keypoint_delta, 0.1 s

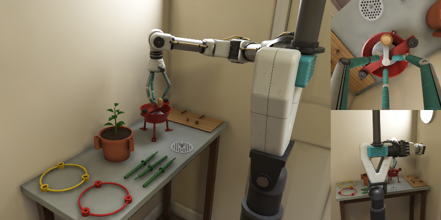R -35 486 1305, 0 100 0, -99 0 14, 36, tips 0 -24 200, 21 13 199, -22 12 200. Base. Camera 1488, 1 38 92, 100 -2 0

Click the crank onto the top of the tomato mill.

R500510500486499502512499499t500509500i494496500m508496500 B500500500
